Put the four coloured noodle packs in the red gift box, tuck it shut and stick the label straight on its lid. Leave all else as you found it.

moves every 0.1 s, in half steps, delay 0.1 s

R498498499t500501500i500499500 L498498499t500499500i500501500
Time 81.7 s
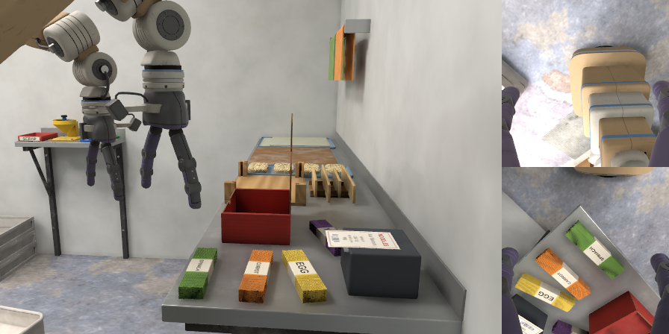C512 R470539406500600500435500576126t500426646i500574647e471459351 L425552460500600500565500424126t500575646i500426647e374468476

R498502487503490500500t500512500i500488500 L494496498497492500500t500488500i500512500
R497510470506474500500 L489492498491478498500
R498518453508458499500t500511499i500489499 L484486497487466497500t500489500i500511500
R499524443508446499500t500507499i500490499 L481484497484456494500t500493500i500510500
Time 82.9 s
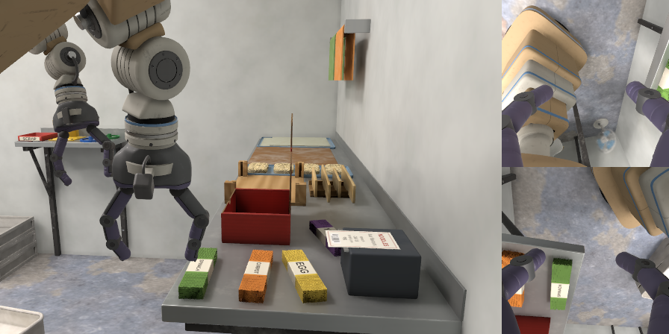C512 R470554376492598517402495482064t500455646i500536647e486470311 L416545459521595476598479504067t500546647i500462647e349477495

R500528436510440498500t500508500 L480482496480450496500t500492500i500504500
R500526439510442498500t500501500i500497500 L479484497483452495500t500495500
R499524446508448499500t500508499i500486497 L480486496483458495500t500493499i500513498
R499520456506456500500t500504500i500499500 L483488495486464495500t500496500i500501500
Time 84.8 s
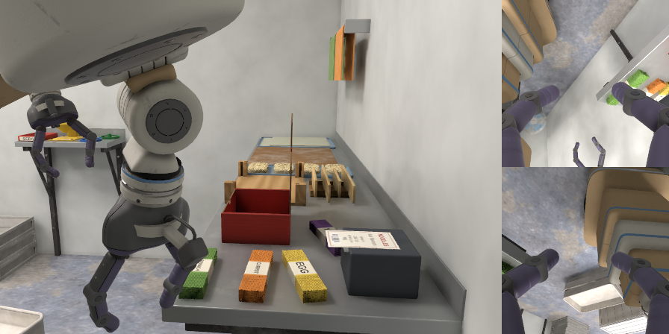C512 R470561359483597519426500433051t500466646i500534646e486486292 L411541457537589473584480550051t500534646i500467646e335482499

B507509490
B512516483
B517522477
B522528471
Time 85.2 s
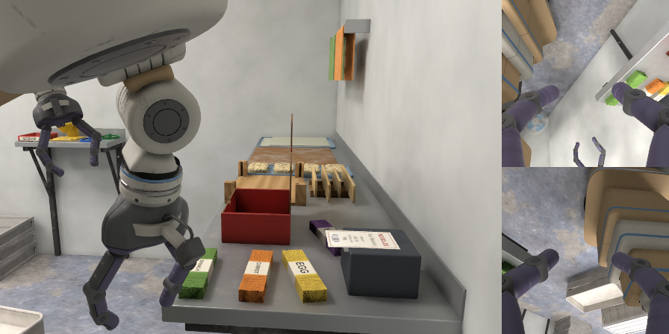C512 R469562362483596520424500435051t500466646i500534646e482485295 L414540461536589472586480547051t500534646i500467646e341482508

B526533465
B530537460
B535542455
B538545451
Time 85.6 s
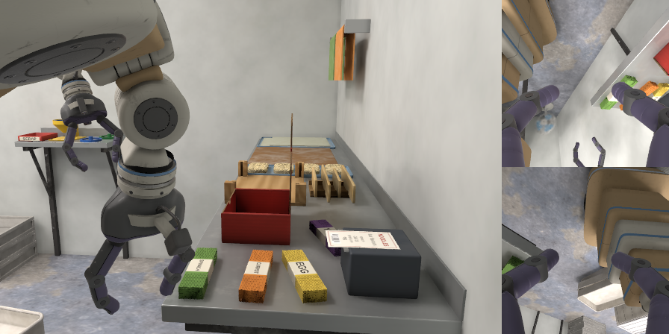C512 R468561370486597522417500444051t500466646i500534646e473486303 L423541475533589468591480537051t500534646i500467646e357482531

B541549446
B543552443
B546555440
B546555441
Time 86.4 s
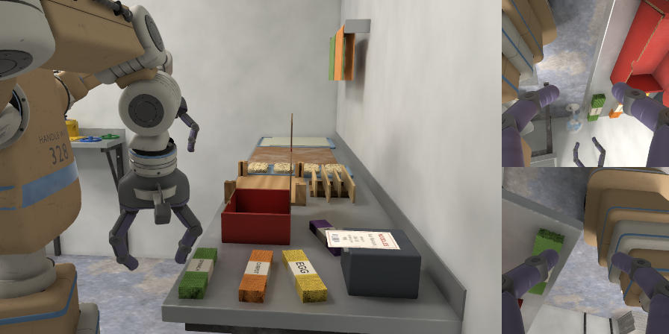C512 R468561397494597525403500475051t500466646i500534646e450486332 L461541511520589459598480505051t500534646i500467646e418482586

B544552443
B542551445
B539547448
B535543453
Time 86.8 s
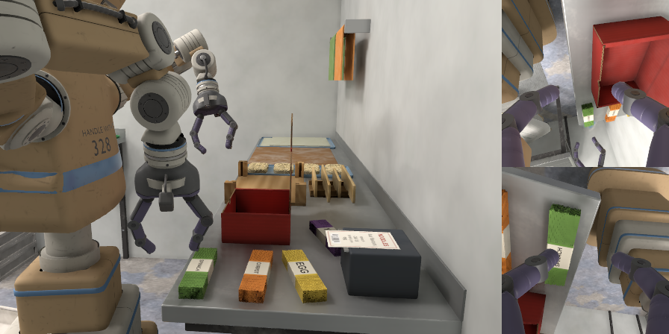C512 R471561409498597526400500491051t500466646i500534646e443486347 L484541523513589456597480488051t500534646i500467646e453482603

B532540457
B528535463
B524529469
B519524474
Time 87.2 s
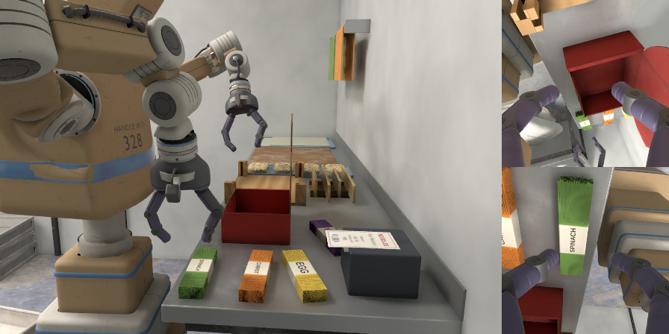C512 R475561418501597526400500503051t500466646i500534646e439486359 L501541529508589455595480477051t500534646i500467646e479482613

B514517481
B509511488
B504506494
hold
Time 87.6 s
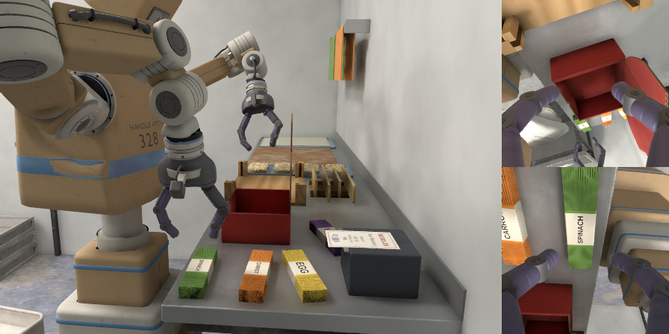C512 R477561421502597526400500508051t500466646i500534646e438486363 L509541531506589454594480472051t500534646i500467646e488482615

hold
hold
hold
R499498502
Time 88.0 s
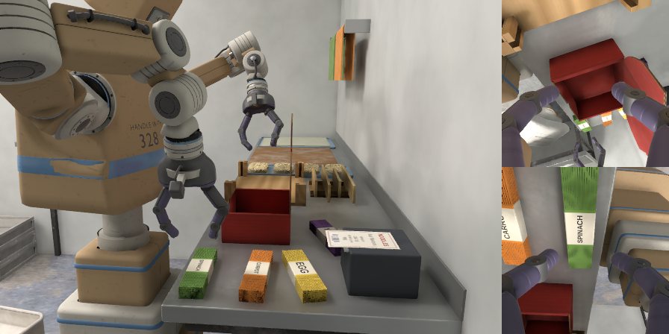C512 R477561421502597526400500508051t500466646i500534646e438486363 L508540531506589455594480472051t500534646i500467646e488482615

hold
hold
R505522504500498500500
R509548508
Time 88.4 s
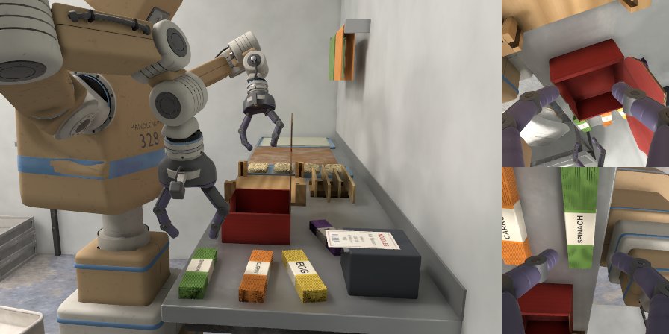C512 R477563421502597526400500508051t500466646i500534646e440486364 L508540531506589454594480472051t500534646i500467646e488482615

R508560507500498500500
R505556504e529532504
R500544503e520528502
R499530502e513520501
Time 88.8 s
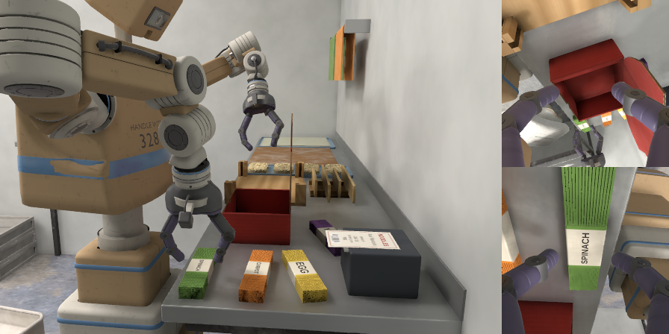C512 R479575422501597526400500507051t500466646i500534646e445491364 L509541531506589455594480472051t500534646i500467646e488482615

R497514500
hold
hold
hold
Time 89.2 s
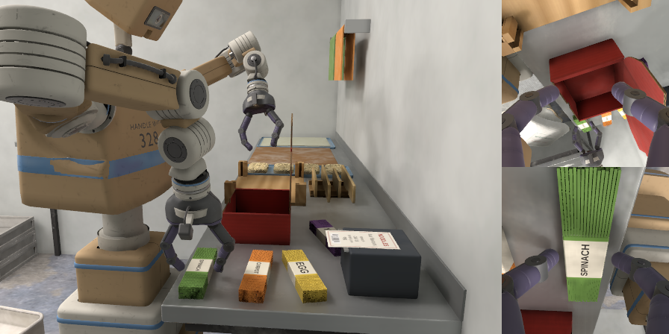C512 R479577422502597526400500507051t500466646i500534646e445493364 L508541531506589454594480472051t500534646i500467646e488482615

R499500502t500505500i500495500
R499502502
Rt500505500
Rt500506500i500495500
Rt500506500i500495500
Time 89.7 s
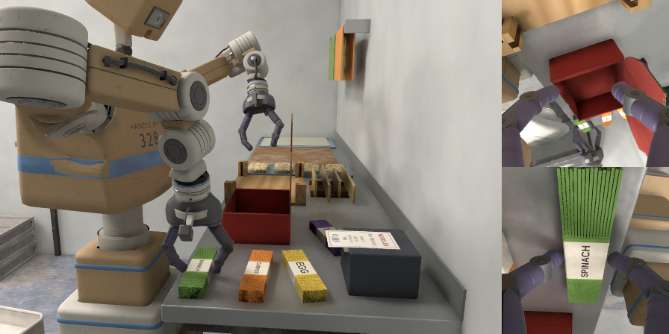C512 R479578422502597526400500507040t500472646i500529646e446493364 L509541531506589454594480472051t500534646i500467646e488482615

Rt500506500
Rt500502499
Rt500506498i500491498
Rt500510496i500484495
R499496502t500511497i500483495
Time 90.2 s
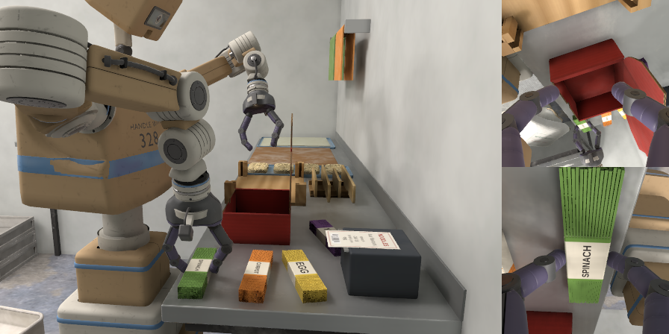C512 R479578422502597526400500507035t500475646i500527647e446493364 L509541531506589454594480472051t500534646i500467646e488482615

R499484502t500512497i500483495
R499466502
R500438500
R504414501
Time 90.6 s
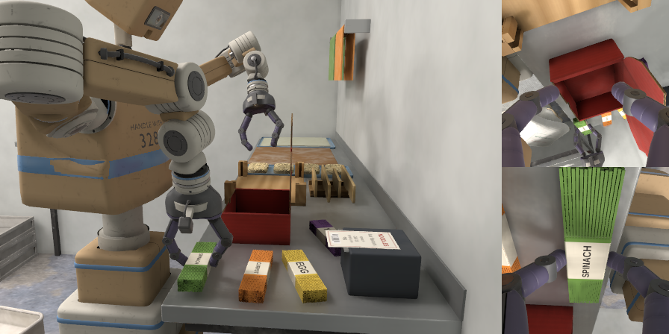C512 R479571422502597526400500507034t500475646i500526646e444490364 L509541531506589455594480472051t500534646i500467646e488482615

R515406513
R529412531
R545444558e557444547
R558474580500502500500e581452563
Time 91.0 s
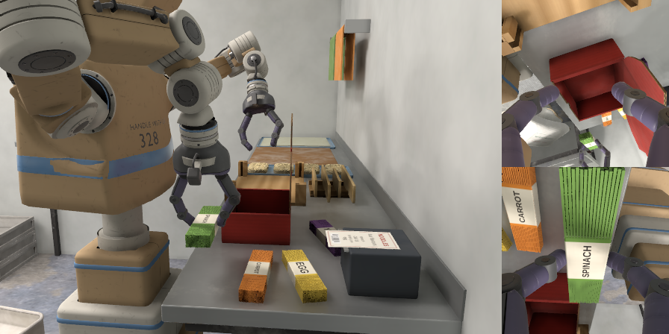C512 R485555429502597526400500507034t500475646i500527646e448480369 L508540531506589455594480472051t500534646i500467646e488482615

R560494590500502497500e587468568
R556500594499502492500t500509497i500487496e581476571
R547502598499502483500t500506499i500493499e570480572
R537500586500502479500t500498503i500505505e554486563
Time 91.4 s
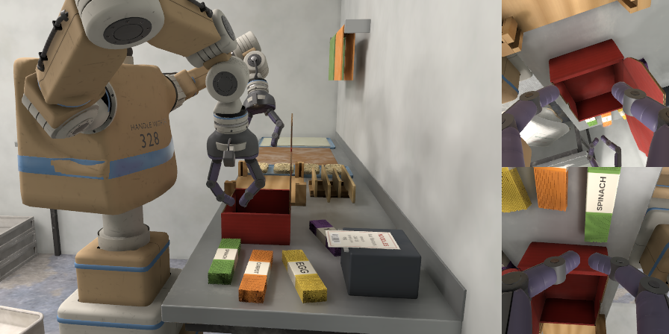C512 R497555448507597524400505508003t500489642i500508641e465473384 L509541531506589455594480472051t500534646i500467646e488482615

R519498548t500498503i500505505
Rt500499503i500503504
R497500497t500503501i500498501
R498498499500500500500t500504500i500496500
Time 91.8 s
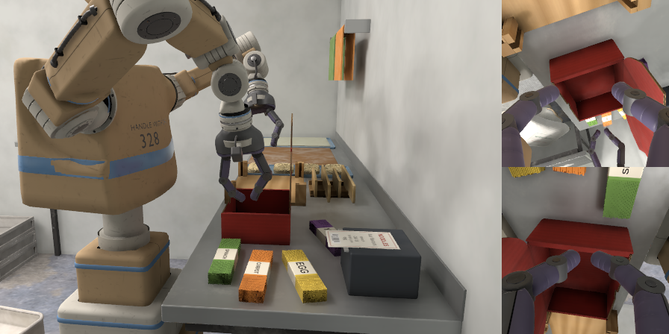C512 R500555454513596524401511509008t500488646i500512646e468472389 L508541531506589454594480472051t500534646i500467646e488482615

Rt500505500i500495500
Rt500505500i500495500
R494500495t500492500i500507500
R483506477500500497500t500479500i500520500
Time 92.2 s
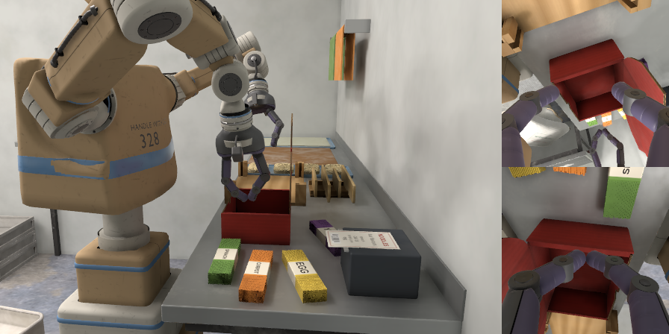C512 R500555454513596524401511509001t500491646i500509647e468472389 L509541531506589454594480472051t500534646i500467646e488482615

R473516455501500496500t500475500i500525500
R462524434501500493500t500482500
R455528423501500493500i500511500
R459524432500498494500
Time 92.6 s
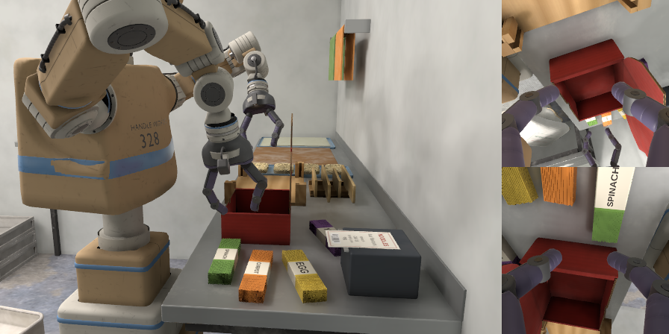C512 R493560442517595525402515509049t500467646i500532647e459478376 L509541531506589454594480472051t500534646i500467646e488482615

R468518448498498496500
R481510473
hold
hold
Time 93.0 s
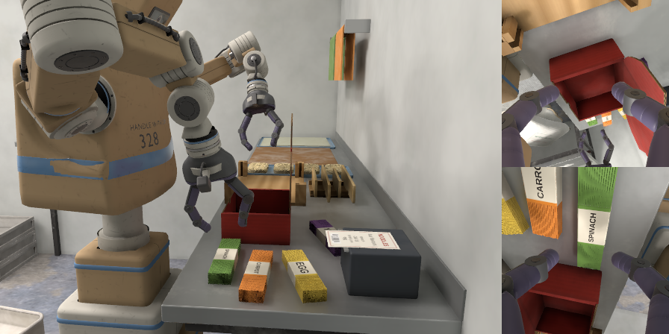C512 R489563434519595525402517508051t500466646i500534647e453483370 L508540531506589454594480472051t500534646i500467646e488482615

hold
R497522500e510506504
R497548500
R499558502
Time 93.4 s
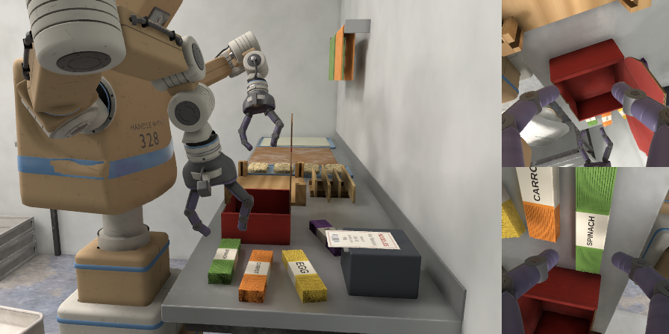C512 R489568435518595524402517508051t500466646i500534647e455484371 L508541531506589454594480472051t500534646i500467646e488482615

R499556502
R497542500500502497500
R496528499
R497512500
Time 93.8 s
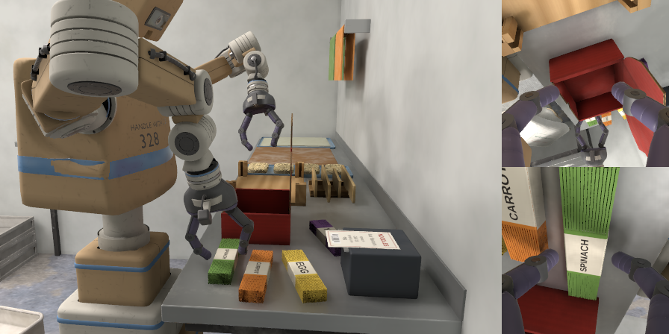C512 R489577434519595524402518508051t500466646i500534647e458491371 L509541531506589454594480472051t500534646i500467646e488482615

R499502502500500500500
hold
hold
R499500502t500505500i500495500
R497502500
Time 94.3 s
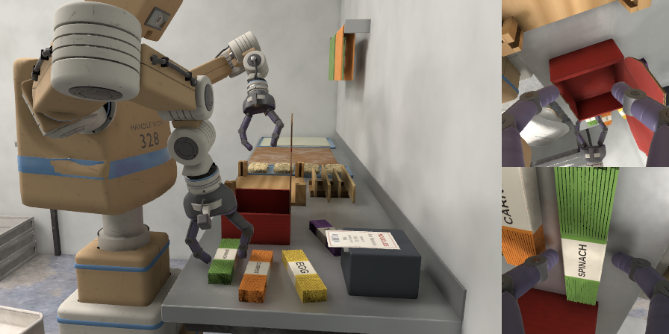C512 R489578435519595524402518508051t500466646i500534647e459491371 L509541531506589454594480472051t500534646i500467646e488482615

Rt500505500i500495500
Rt500505500i500495500
Rt500499500i500495500
Rt500499500i500495500
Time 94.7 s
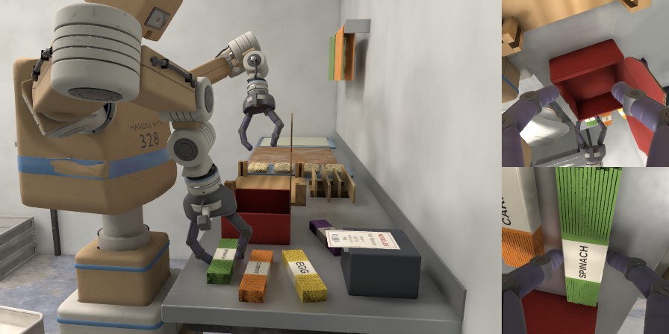C512 R489579435519595524402518508039t500472646i500528647e458491371 L509541531506589454594480472051t500534646i500467646e488482615

R499498502t500503499i500497499
Rt500509498i500492498
Rt500513497i500486496
R499494502t500512497i500484495
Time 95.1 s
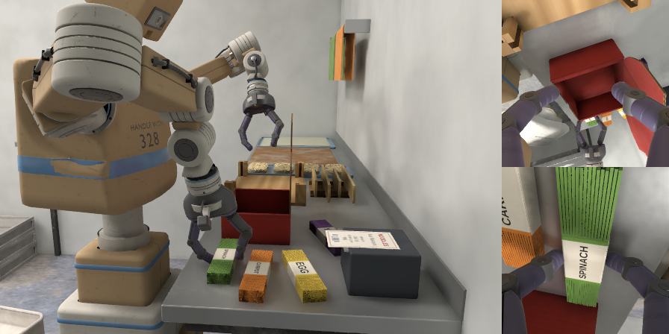C512 R489579435519595524402518508036t500473646i500526646e459491371 L509541531506589454594480472051t500534646i500467646e488482615

R497476500i500483495
R500450500t500511497
R509422502502500501500
R519402509e482440514
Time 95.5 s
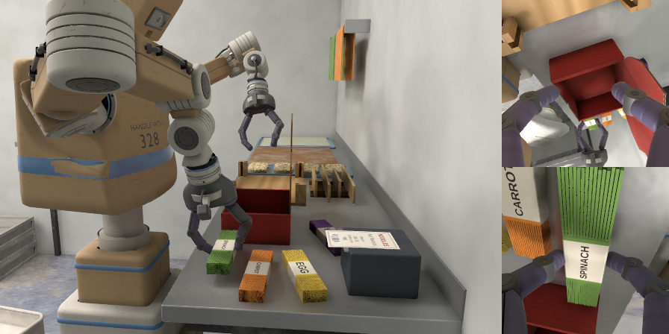C512 R490569435519595525402517509035t500474646i500526646e456486371 L508540531506589454594480472051t500534646i500467646e488482615

R526408534498500496500
R531428562496502486500
R534460589497502476500
R532486603497500470500
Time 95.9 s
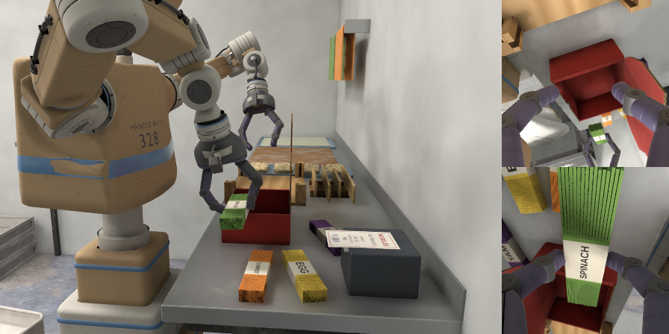C512 R496555446528593523404526509035t500474646i500526646e461473381 L508541531506589455594480472051t500534646i500467646e488482615

R530498609498500469500e577460624
R527500609499500467500e567464642
R527500609498500466500e557474659
R527502609498500466500e544486664
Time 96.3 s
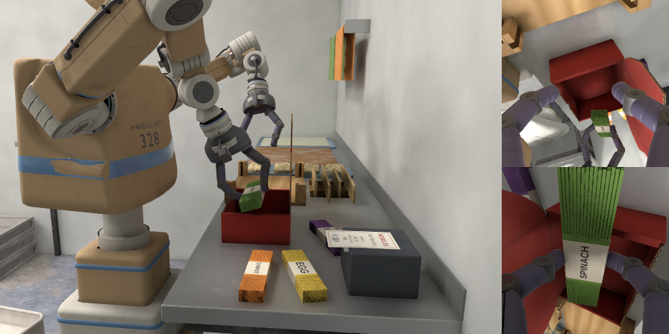C512 R504555469548585520412548508035t500474646i500526646e476465411 L509541531506589455594480472051t500534646i500467646e488482615

R523502595500500470500e523496646
R519500572501500477500e507502610
R510498540502500486500
hold
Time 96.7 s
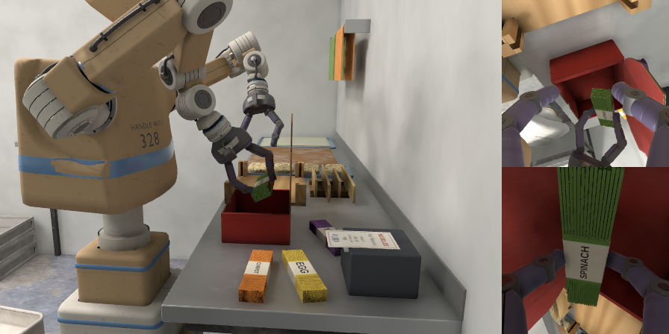C512 R508555485561576520421561508035t500474646i500526646e478464436 L509541532506589454594480472051t500534646i500467646e488482615

hold
R500498497
hold
R498500499
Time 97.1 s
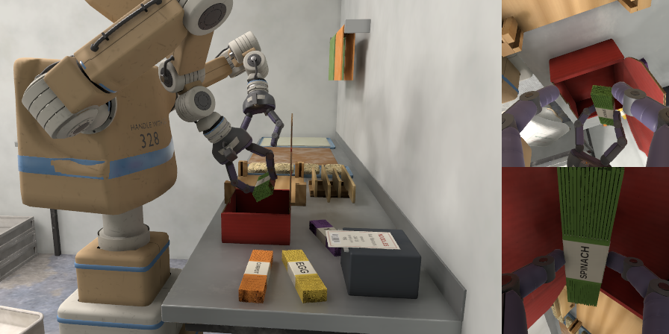C512 R508556485562576520422561508035t500474646i500526646e478464436 L509541531506589454594480472051t500534646i500467646e488482615

R507516495498500499500
R517536496498500496500
R520550496
R520554496498498496500
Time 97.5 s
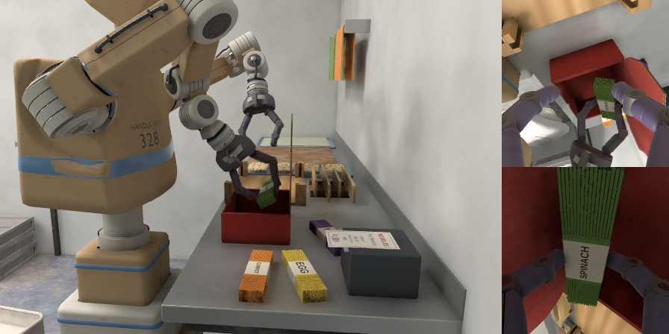C512 R512563485563575519422563508035t500474646i500526646e482471438 L509541531506589454594480472051t500534646i500467646e488482615

R512548495
R504540498
R498532499
R498524499
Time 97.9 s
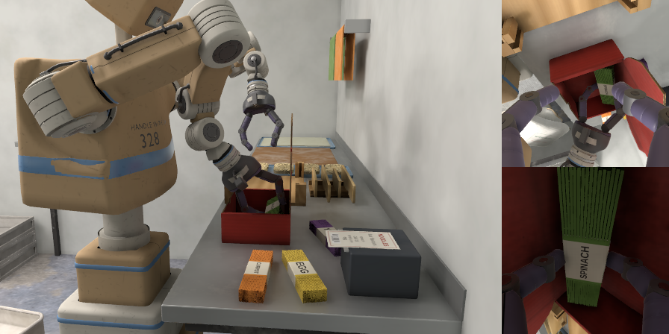C512 R514572484564575519423564507035t500474646i500526646e487479440 L509541531506589454594480472051t500534646i500467646e488482615

R497512497
hold
R496498499
hold
Rt500508498i500487496
R498498499t500503499i500495499
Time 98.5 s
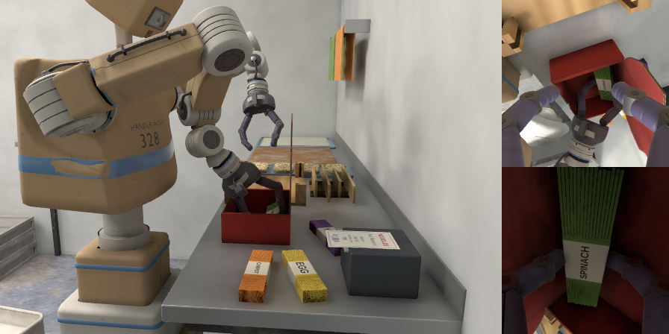C512 R514574484564575519423564507035t500474646i500526646e487481440 L509541531506589454594480472051t500534646i500467646e488482615

R498500499t500499500i500501500
Rt500497500i500503500
R496494499t500496500i500503500
R494468498
